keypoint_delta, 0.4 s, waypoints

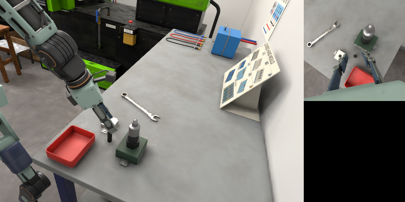R -76 458 472, 40 90 17, 40 0 -92, 52. Camera 1413, 9 60 80, 99 -14 0

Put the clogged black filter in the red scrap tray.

R499551502502498502502499502
